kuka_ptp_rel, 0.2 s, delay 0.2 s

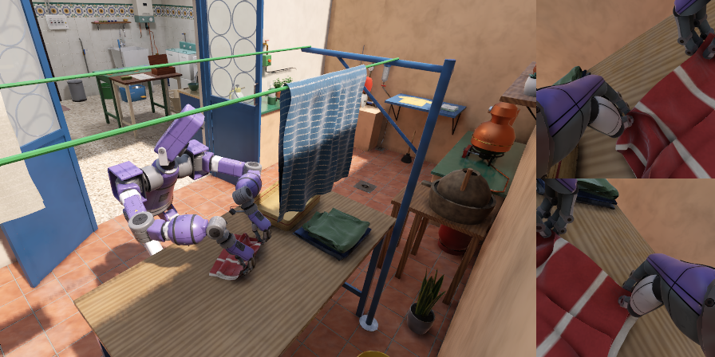R joints 122 22 -78 65 75 -61 11, 710 -50 52, 1 0 -100, 85 53 0, 0, tips 17 46 121, 21 62 126, 3 59 126, -13 54 122. L joints 121 33 -79 94 50 -86 71, 645 113 52, 1 0 -100, -98 -21 -1, 0, tips 20 -49 120, 22 -62 126, 4 -57 125, -13 -52 122. Torso joints 261. Base. Camera 1367 -689 995, -57 66 -50, 74 67 4

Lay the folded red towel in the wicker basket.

R: PTP_REL {A1 1.38, A2 4.47, A3 -0.37, A4 7.23, A5 -1.03, A6 1.63, A7 4.43}
L: PTP_REL {A1 2.43, A2 0.96, A3 -0.75, A4 4.54, A5 -0.89, A6 -1.50, A7 2.74}
L: SET_middle({middle_x -0.8, middle_y 1.2, middle_z -0.6})
